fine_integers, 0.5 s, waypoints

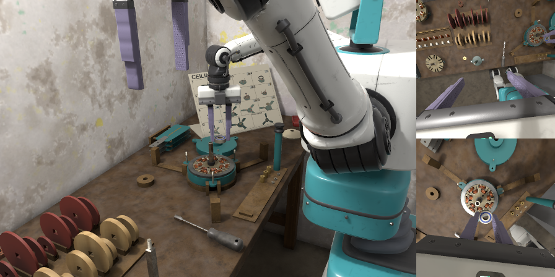R 462 -181 175, 0 0 -100, -87 -50 0, 39. L 362 251 493, 0 0 -100, 0 -100 0, 128. Base. Camera 18 726 626, 43 -80 -41, -89 -46 -3
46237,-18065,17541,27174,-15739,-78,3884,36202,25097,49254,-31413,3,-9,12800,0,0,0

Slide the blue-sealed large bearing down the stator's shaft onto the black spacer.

50265,-19149,16587,27221,-15800,48,2767,36163,25157,49228,-31413,-1,12,12800,-22,0,-2
